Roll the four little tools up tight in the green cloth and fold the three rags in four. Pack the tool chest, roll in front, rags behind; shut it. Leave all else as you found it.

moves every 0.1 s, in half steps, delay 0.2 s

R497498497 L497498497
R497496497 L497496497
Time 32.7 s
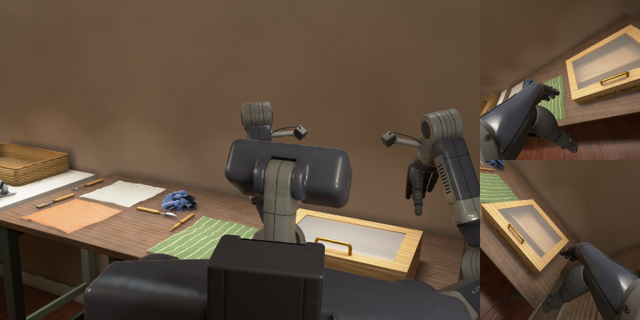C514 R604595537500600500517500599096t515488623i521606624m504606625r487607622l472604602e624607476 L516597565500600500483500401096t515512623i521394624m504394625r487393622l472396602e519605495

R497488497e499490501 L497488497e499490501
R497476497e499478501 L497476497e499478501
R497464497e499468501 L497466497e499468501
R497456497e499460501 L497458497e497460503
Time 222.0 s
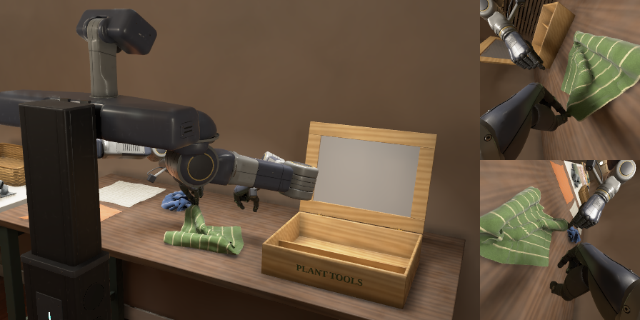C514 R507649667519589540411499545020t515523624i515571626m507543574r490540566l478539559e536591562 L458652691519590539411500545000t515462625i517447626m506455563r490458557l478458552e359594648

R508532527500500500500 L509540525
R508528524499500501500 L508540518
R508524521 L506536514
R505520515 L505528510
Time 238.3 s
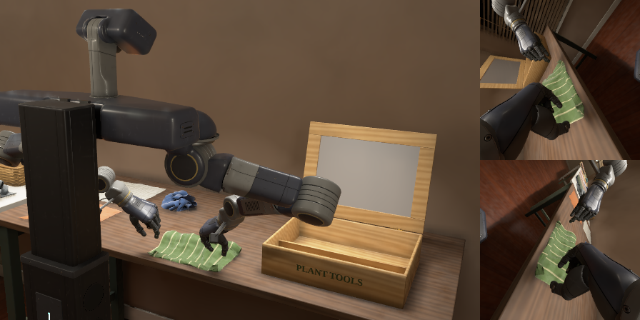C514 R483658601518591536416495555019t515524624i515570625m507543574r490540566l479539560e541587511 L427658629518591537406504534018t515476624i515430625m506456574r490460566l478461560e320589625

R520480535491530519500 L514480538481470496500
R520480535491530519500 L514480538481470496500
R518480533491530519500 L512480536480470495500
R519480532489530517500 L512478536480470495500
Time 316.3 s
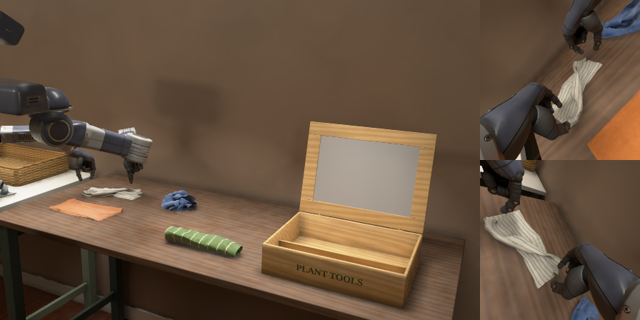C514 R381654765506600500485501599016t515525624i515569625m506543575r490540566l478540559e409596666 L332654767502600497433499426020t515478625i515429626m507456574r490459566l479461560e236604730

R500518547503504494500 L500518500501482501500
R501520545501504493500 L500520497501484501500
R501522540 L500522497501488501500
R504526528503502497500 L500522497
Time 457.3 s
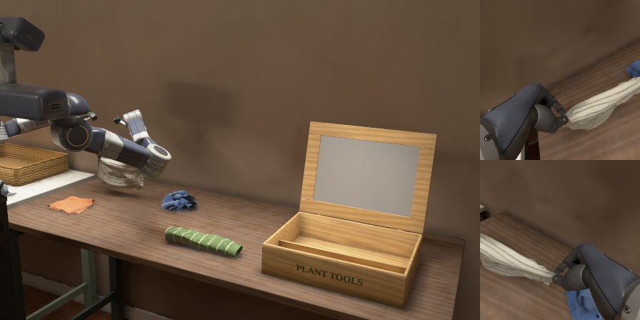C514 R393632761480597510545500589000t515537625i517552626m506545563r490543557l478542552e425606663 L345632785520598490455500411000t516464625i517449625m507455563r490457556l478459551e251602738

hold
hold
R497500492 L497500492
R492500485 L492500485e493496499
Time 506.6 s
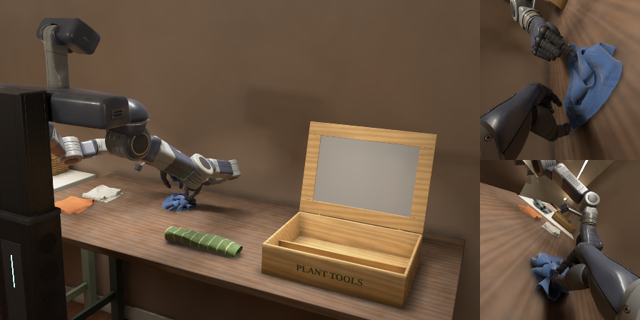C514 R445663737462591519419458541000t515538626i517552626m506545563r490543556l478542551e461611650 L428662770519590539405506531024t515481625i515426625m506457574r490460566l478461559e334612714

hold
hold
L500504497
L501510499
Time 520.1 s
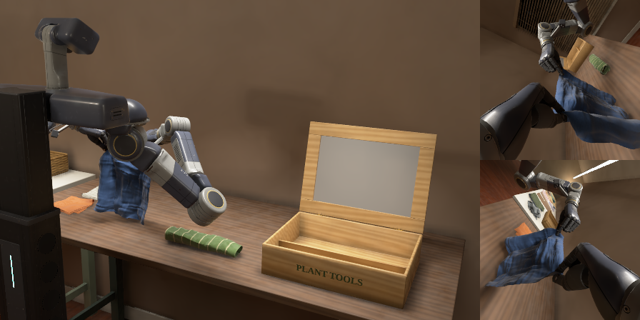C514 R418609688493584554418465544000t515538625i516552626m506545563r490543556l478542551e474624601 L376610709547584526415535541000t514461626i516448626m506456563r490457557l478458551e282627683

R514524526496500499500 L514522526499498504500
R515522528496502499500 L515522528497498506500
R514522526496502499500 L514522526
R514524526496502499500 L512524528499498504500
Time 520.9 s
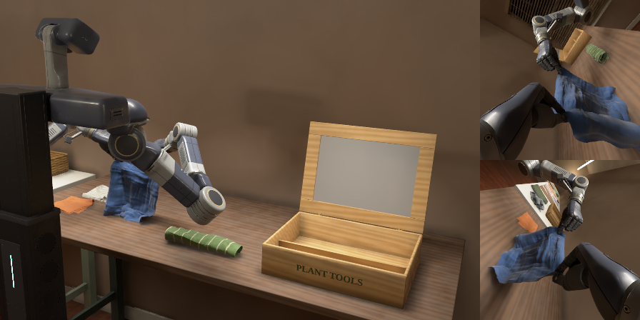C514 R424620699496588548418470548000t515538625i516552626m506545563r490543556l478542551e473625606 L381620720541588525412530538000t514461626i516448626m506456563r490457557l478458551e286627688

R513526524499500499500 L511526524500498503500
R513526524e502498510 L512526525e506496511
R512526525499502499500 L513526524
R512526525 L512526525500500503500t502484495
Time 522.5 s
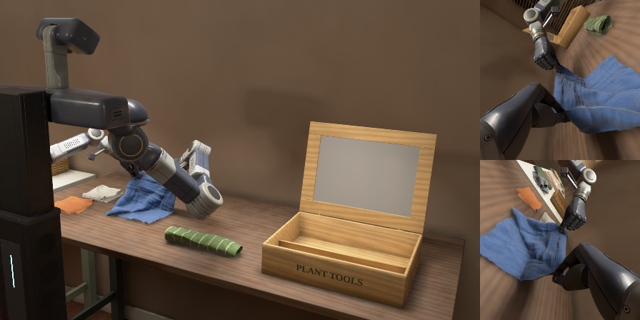C514 R436645723499591541418476552000t515538625i516552626m506545563r490543556l478542551e471625617 L394646744534591524410525536000t514461626i516448626m506456563r490457557l478458551e297626697

R512526525 L512526525t502485495i503513495
R513526524499500499500 L512526525i502513496
R513526524499502499500 L512524525500500503500
R511526524499502499500 L512524525
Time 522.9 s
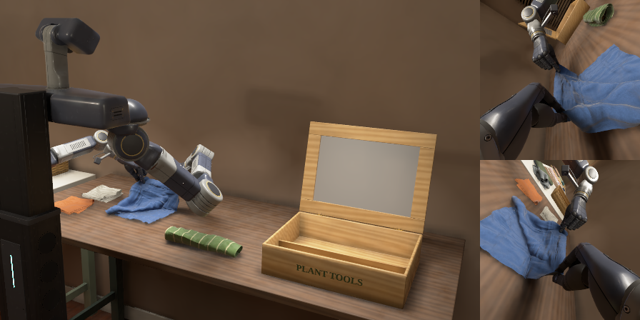C514 R439652729500592540418477552000t515538625i516552626m506545563r490543556l478542551e471624621 L396652750532592524409523535000t515461626i517448626m506456563r490457557l478458551e300625700

R512526525499500499500 L512526525500498503500
R513526524499500499500 L511526524
R513526524499502499500 L511526524
R511526524499502499500 L512526525500500503500t502486496
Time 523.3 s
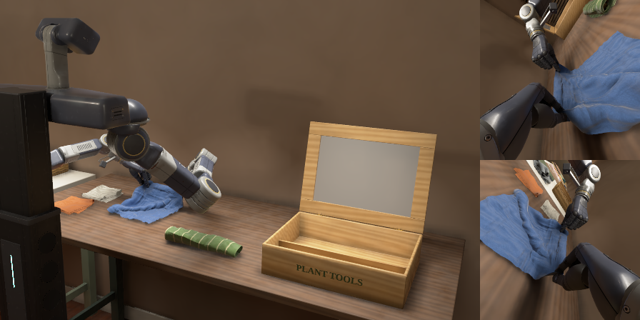C514 R441658735501592539418478553000t515538625i516552626m506545563r490543556l478542551e469623626 L399658756530592524409521534000t514460626i516447626m506456563r490457557l478458551e305624703

R512526525499500499500 L513526524
R513526524499500499500 L513526524500498503500t502484495i503515494
R512526522499502499500 L512526522t502486496i503513496r500500499
R511522521499502499500 L511522521i502513495
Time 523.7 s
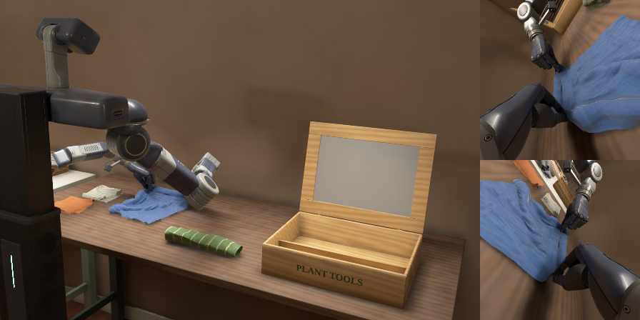C514 R444664740501593537418480554000t515538625i516552626m506545563r490543556l478542551e467622632 L402664762529593523408520534000t514460626i516447626m506456563r490457557l478458551e311622706

R509520520 L509518520
R506514514499500499500 L506514514500498503500
R504510507 L504510507
hold
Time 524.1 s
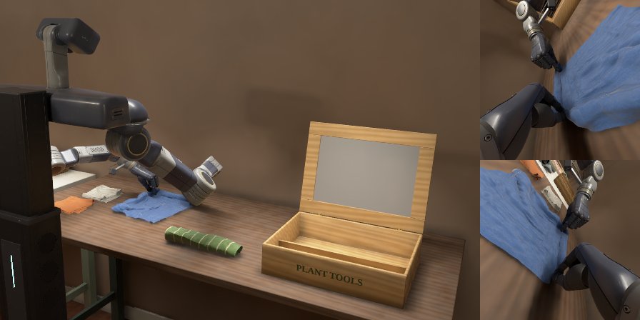C514 R447669745502593536419481555000t515538625i516552626m506545563r490543556l478542551e464621638 L405669767528593523408519533000t514459626i516446626m506456563r490457556l478458551e317621708

R501500499 L500498500
Ll500500501
hold
Rr499500500 L497500497r500500501
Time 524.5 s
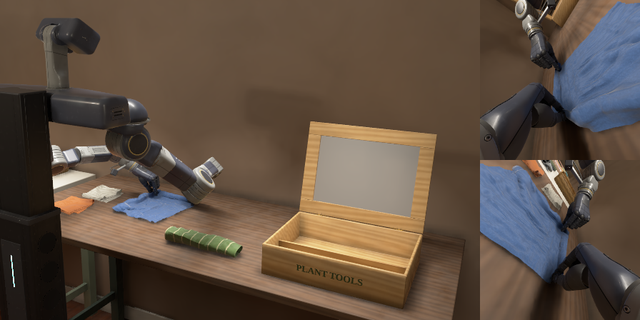C514 R447670746503593535418481555000t515538625i516552626m506545563r490543556l478542551e463620640 L405670767527593523407519533000t514459626i516446626m506456563r490457556l478458551e319620709

Rt501514495i502489496m500499502r499499502l500499501 L494498500t502495498i501507497m500500502r500501502l500500501
R501496499t501499498i500504499m500498507r500499504l501499503 L492498503t502508500i500494500m500500504r500501503l501502505
Rt500489499i498515500m500500508r500498508l501498507 L489498506t502515499i499484500m500501509r500502507l501503507
R501498499t501486500i498517500m500501507l500499504 L489498506t501518499i499483500m500500506r500501505
R501498499i499513500 L490498505t500512499i499489499m500499504l501501504
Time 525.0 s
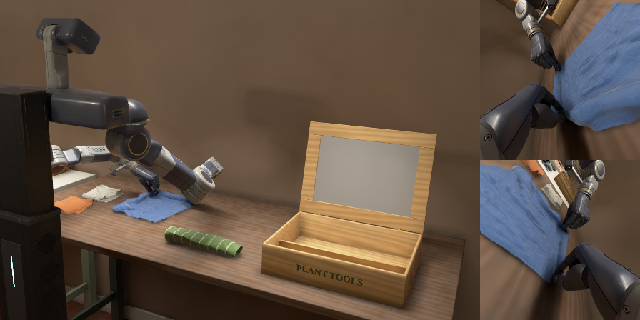C514 R447670746503593535418481555000t514538625i516554626m506544565r490542558l478541552e463620640 L405670768527593523407519533000t514460625i516444626m506456565r490458558l478459553e319620709

R500496500t500496500i500504500m500500502r500500502l500500502 L489498503i500497499m500500502r500500502
R501496499r500500502 L489498503t500501500m500500502r500500502
R501498499i500499500m500499501 L490498505i500501500r500500502e502490507
R503498500m500499501l501500501 L490498505m500500501r500500502e500488508
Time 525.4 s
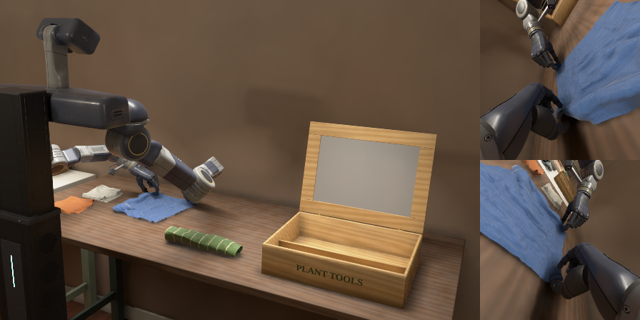C514 R448670747503593535418482555017t515525625i515569626m506545572r490540564l478540557e463620640 L402670770527593524407519533019t515476624i515429625m506456572r490459564l479461559e319620709

L490498505
Rm500500501
Rl500499501
L500498497
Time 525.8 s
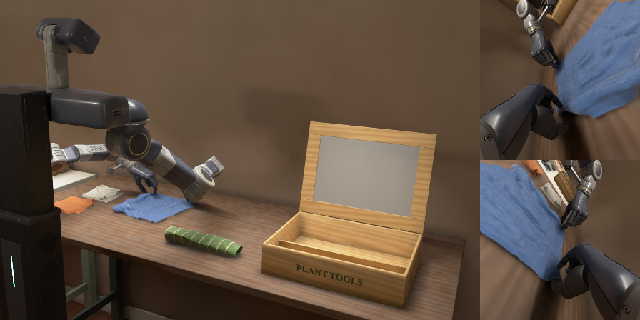C514 R449670747503593535418482555015t515526624i515568626m507544574r490540566l479540559e463619641 L400670771527593523407518533018t515476625i515430625m506456574r490460566l479461560e318618710

hold
R500498497
hold
R500496497t500496500i500504500 L500496497t500504500i500496500
R501486496499504501500t500494500i500506500 L494486497499498499500
R501474493499506501500 L490474499497496500500
R502462489499508504500e518490490 L484462499497492500500
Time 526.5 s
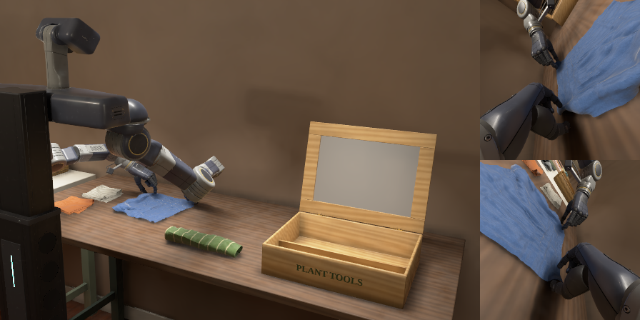C514 R449669747503594535419481555018t515524624i515570626m507544574r490540566l479539560e463619641 L400670771527593523407519533021t515478625i515428625m506456574r490460566l479461560e318618710

R504456487497512506500e522488485 L483456498496490499500
R501458484496518507500 L481458494493484499500
R495468482495522509500 L483466489490480499500
R491482478493526507500 L484480482489474500500
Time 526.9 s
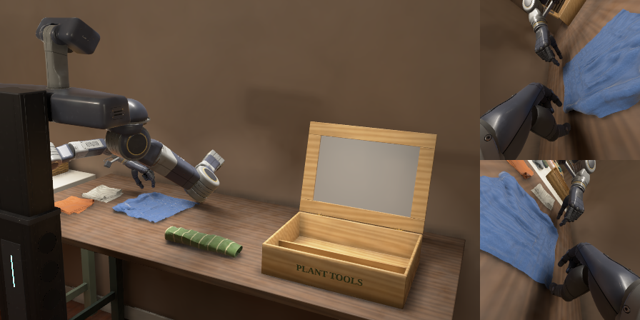C514 R449661745502594533424480562024t515520624i515574626m507544574r490540566l479539560e467618638 L397662772526594522406520526024t515480625i515426625m506456574r490460566l479461560e313618710

R487490476492530509500 L487488476489470500500
R485492475493532510500 L489492473489468500500
R485494475493532510500 L489494473487468499500
R485496475492532509500 L489494473487468499500e473510482
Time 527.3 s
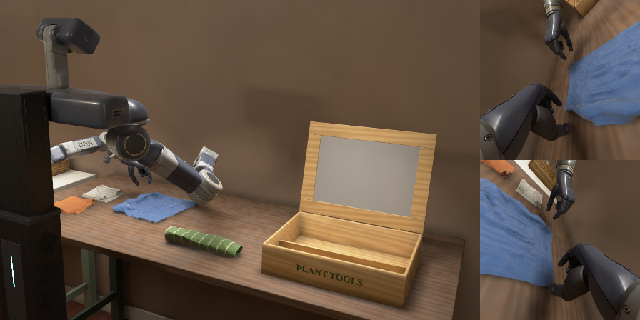C514 R447658741502596528440479577024t515520624i515574626m507544574r490540566l479539560e470619632 L393658768522596519402521504024t515480625i515426625m506456574r490460566l479461560e306620706

R485496475492532509500e504506484 L488494475487468502500
R487494476492532509500 L488494475487468502500
R487492476493532510500 L489496473487468499500
R485494475492532512500 L489496473487468499500
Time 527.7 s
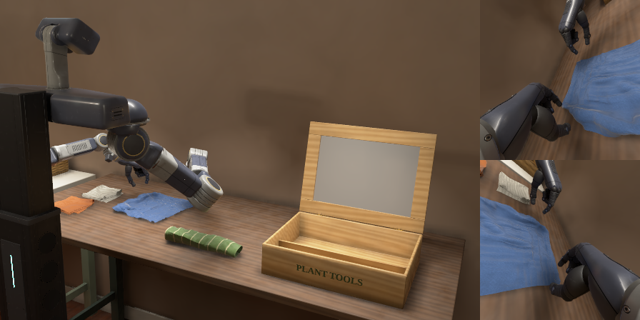C514 R444657735502597522461480590024t515520624i515574626m507544574r490540566l479539560e471622626 L391657763517597515404520479024t515480625i515426625m506456574r490460566l479461560e300623702

R487494476492532512500 L489494473486468500500
R487494476492532509500 L488494475487468502500
R487494476492532509500 L488494475489468500500
R484496476492532509500 L488494475487468499500
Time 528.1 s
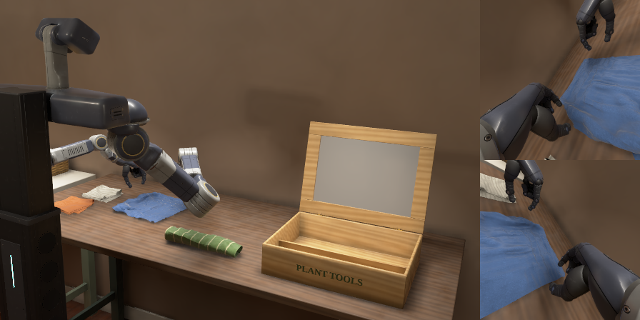C514 R441656730499599517486483598024t515520624i515574626m507544574r490540566l479539560e468626623 L388656757514599509412517455024t515480625i515426625m506456574r490460566l479461560e297626697

R485496475492532509500 L489494473486468500500
R487494476493532510500 L488494475487468502500
R487494476493530510500e489508503 L488494475489468500500e502510489
R488494475492530509500 L488494475489468500500
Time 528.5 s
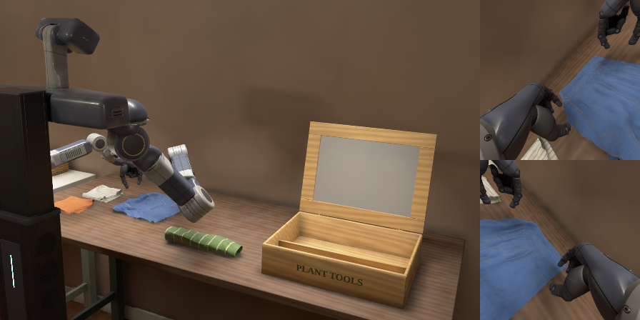C514 R438655725495599512511489599024t515520624i515574626m507544574r490540566l479539560e464630622 L386655752513599503426511434024t515480625i515426625m506456574r490460566l479461560e297630693

R488494475492530509500 L488496475489468500500
R487496476493528507500 L489496476489472500500
R488496481493524507500 L489496479489476500500
R492496485495518506500 L492496485492482500500
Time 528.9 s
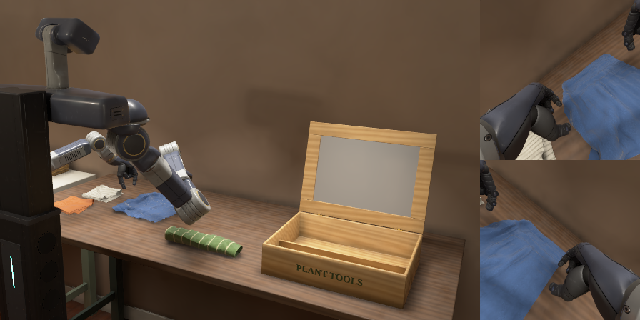C514 R435654721491599508531495595024t515520624i515574626m507544574r490540566l479539560e461632623 L383654747512599498442506419024t515480625i515426625m506456574r490460566l479461560e298633690

R494498489497512503500 L497496489496488502500
R497498494499506501500 L498498493499494501500
hold
hold
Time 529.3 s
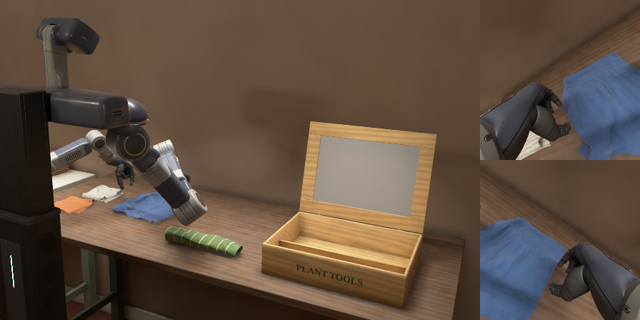C514 R433654718488599507544500590024t515520624i515574626m507544574r490540566l479539560e459633624 L381654744513599494454501411024t515480625i515426625m506456574r490460566l479461560e299634688

hold
R496500496500496497500 L504498501501506501500
R493500493500490497500 L510498504503510503500
R487500491501484496500 L516500507506516503500
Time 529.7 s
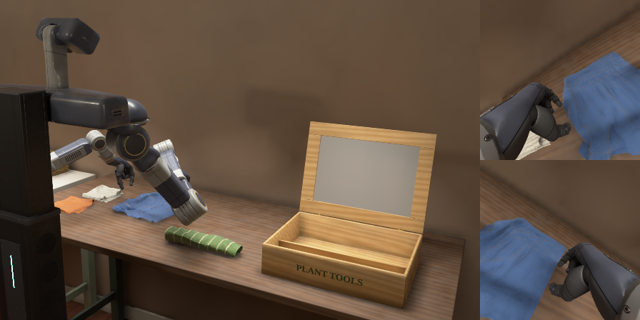C514 R433653718488599506545500589024t515520624i515574626m507544574r490540566l479539560e459633624 L381654744512599494454500411024t515480625i515426625m506456574r490460566l479461560e299634688

R485500489501480496500 L523500508507522504500
R483500489501478496500 L524500509509526505500
R481500488501476493500e511494494 L526500510511526505500e501478528
R481500488501476493500 L526500513511526505500
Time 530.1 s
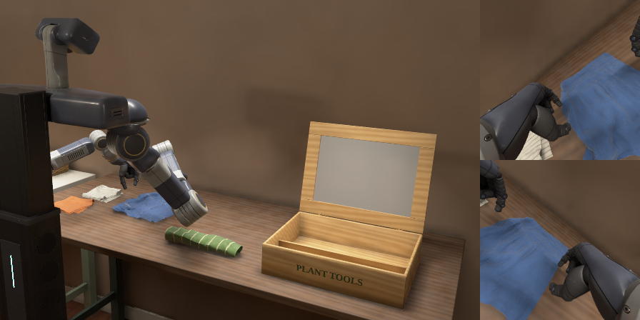C514 R431654716490599505533498594024t515520624i515574626m507544574r490540566l479539560e459634623 L385654746509600497443502418024t515480625i515426625m506456574r490460566l479461560e300632692

R481500488501476493500 L526498513511528505500
R480500487500476494500 L526498510510528504500
R481500488500476494500 L526500510509528505500
R483500486501476493500 L526500510510526507500
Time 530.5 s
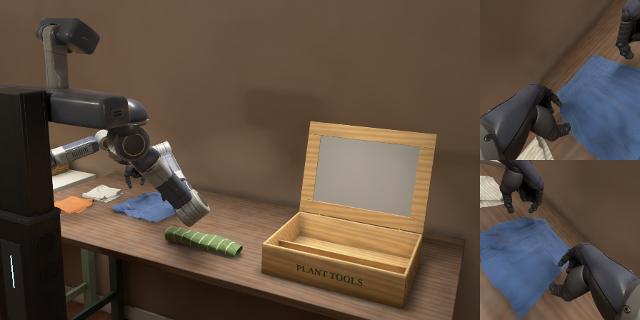C514 R426654714495600504515496599024t515520624i515574626m507544574r490540566l479539560e461633621 L391654749504600504427506432024t515480625i515426625m506456574r490460566l479461560e301627698

R483500486501474493500 L526500510511526505500
R480500487501474496500 L524500512510528504500
R481500488503476494500 L524500512509528505500
R481500488501476493500 L524498512511526505500
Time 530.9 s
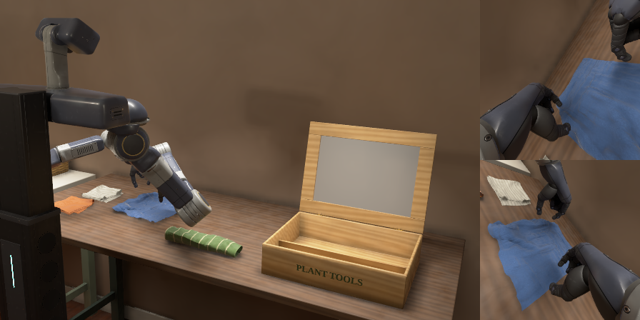C514 R423654711499600504496496600024t515520624i515574626m507544574r490540566l479539560e462632620 L397654752501599511414507449024t515480625i515426625m506456574r490460566l479461560e303623703

R481500488500476494500 L526500510511526505500
R481500488500476494500e514486505 L526502510510528507500
R480502489501476493500 L526500510509528505500
R477502492501476493500 L524502509510526504500
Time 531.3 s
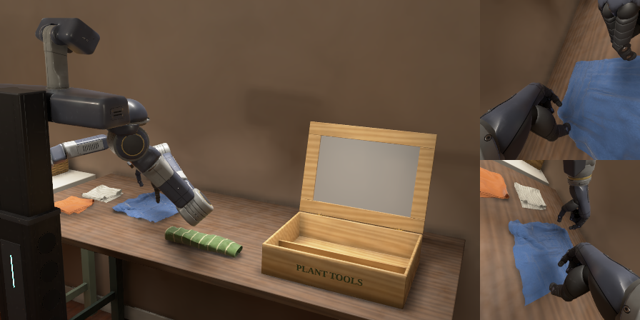C514 R419655709503600505478496597024t515520624i515574626m507544574r490540566l479539560e464631620 L402655755500598518405506468024t515480625i515426625m506456574r490460566l479461560e307619707

R476504494500474494500 L524504509510526504500
R473506497500474497500 L524506506509528503500e522484515
R473508499501474499500 L523508505506530500500e520486513
R472510504500476500500 L523510505504530498500
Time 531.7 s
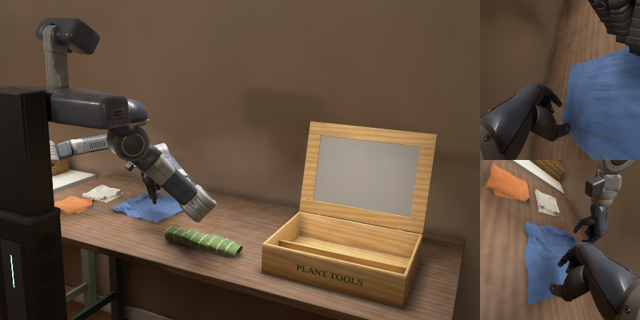C514 R414655708507600506460497591024t515520624i515574626m507544574r490540566l479539560e466629621 L408656758501597525401504489024t515480625i515426625m506456574r490460566l479461560e312616711

R470512505500476500500 L521510504504528498500
R468512505500474500500 L521512504504528498500
R466512507500474500500 L521512504506530500500
R466512507500474500500 L523512502506530500500
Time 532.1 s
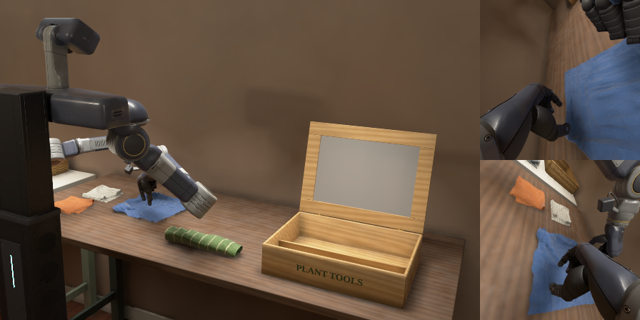C514 R408658709506600507443497582024t515520624i515574626m507544574r490540566l479539560e466627625 L413658759507596527401504511024t515480625i515426625m506456574r490460566l479461560e316614713

R468514508500474500500 L523512502506530500500
R468514508500476500500 L521514504504530498500
R468512508500476500500e494484530 L521512504504528498500
R471510508500478500500 L520510502506526500500
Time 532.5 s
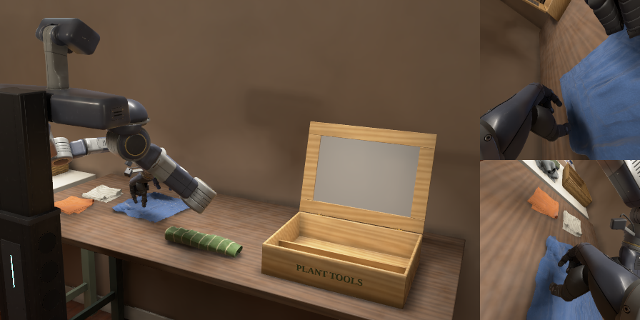C514 R401661711505600508430498571024t515520624i515574626m507544574r490540566l479539560e465625630 L418661760513595528405504530024t515480625i515426625m506456574r490460566l479461560e324613714

R473510505500480500500 L518508501506522500500
R479508502499486501500 L513506498503518500500
R487504502501490501500 L508504500501512499500
R494500500501494501500 L504500498501506499500
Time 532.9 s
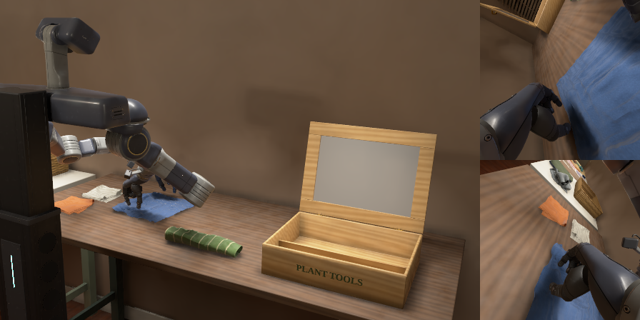C514 R394664714504600508418498557024t515520624i515574626m507544574r490540566l479539560e464623636 L423664761519594528413503550024t515480625i515426625m506456574r490460566l479461560e332611714

hold
hold
hold
R500504497 L499504499
R500510497 L499510499
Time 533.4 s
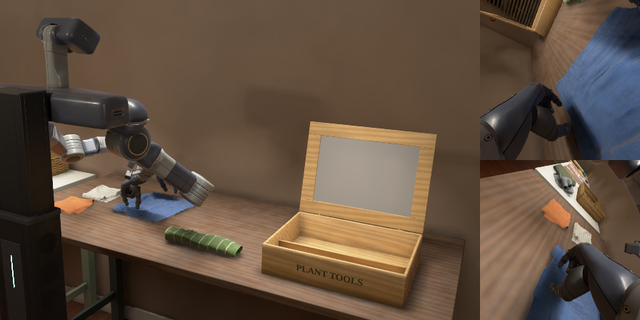C514 R393664714503600509416498554024t515520624i515574626m507544574r490540566l479539560e463622638 L424664762521594528416503553024t515480625i515426625m506456574r490460566l479461560e335610714

R499514499 L499514499
R499518499 L500516497
R500520497 L498520496
R500522497 L498522496
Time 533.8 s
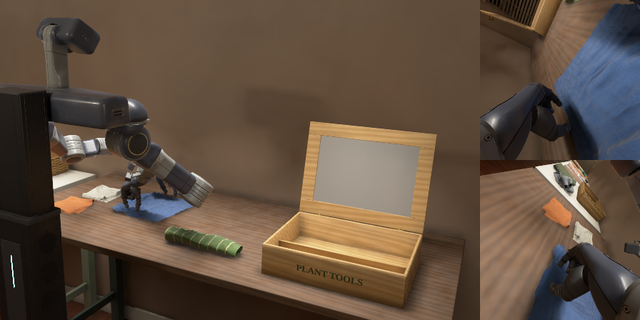C514 R393666714502600508416497554024t515520624i515574626m507544574r490540566l479539560e462623637 L424666762521594528415503553024t515480625i515426625m506456574r490460566l479461560e336611714

R500520497 L500518497
R500516497 L500516497
R500512497 L500512497
R499510499 L500508497
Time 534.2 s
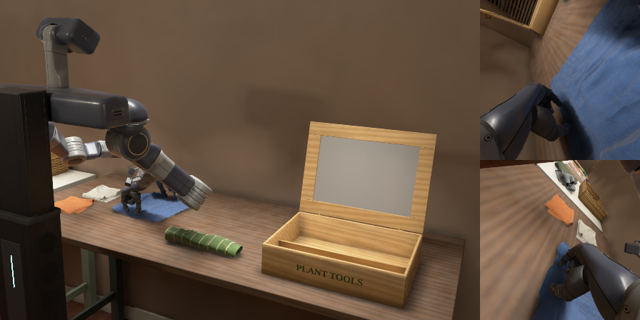C514 R393671714503600508416498554024t515520624i515574626m507544574r490540566l479539560e461625636 L424671762521594528415503553024t515480625i515426625m506456574r490460566l479461560e337612713

hold
hold
Rt501500500
L497504500
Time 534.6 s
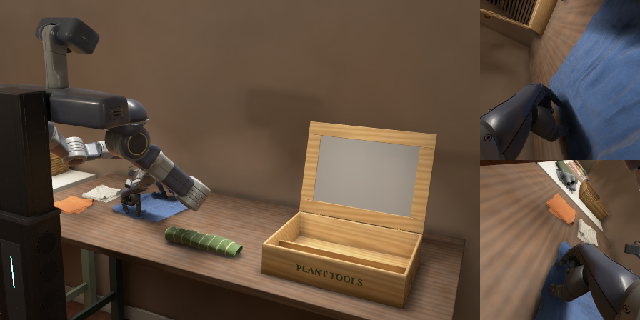C514 R393672714503600509416498554025t514520624i515574626m507544574r490540566l479539560e461626636 L424672762521594528415503553025t514481624i515426625m506456574r490460566l479461560e338612712

Rt501505500i500495500 Lt501494500i500504500
R500504497500500500500i500494500 Li500505500
Ri500494500 Lt501494500
Rt501505500i500494500 Lt501494500i500505500
Ri500494500 Li500505500
Rt501505500i500494500 Lt501494500i499505500
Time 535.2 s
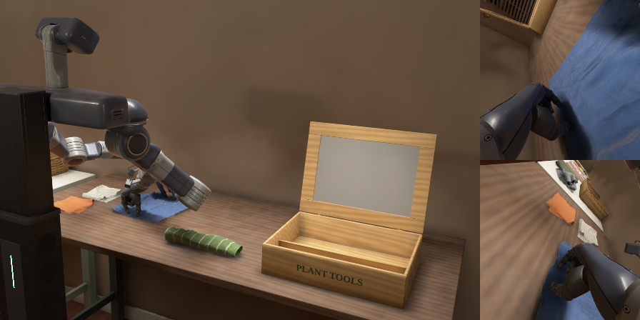C514 R393672714503600509416498554020t514522624i515570626m507544574r490540566l479539560e461626636 L424672762520594528415503553021t514478625i516430625m506456574r490460566l479461560e338612712

Rt500505500i500493500 Lt501494500i499505500
Rt500505500i500493500 Lt501493500i500505500
Rt501505500i501493500 Lt502493500i501506500
Rt501506500i501493500 Lt502492499i501506500
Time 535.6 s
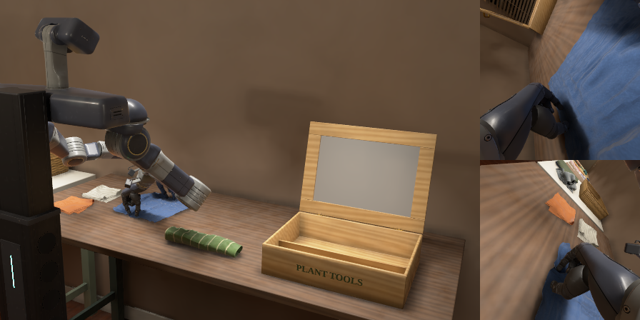C514 R393672714503600509416498554014t515525624i515563626m507544574r490540566l479539560e461626636 L424672762520594528415503553015t513476625i515435626m506456574r490460566l479461560e338612712

Rt501506500i501493499 Lt502491499i500506500
Rt501506500i501492498 Lt502492499i500506500
Rt501506500i501493498 Lt502494500i501506500
Rt501507500 Lt501495500i501507499
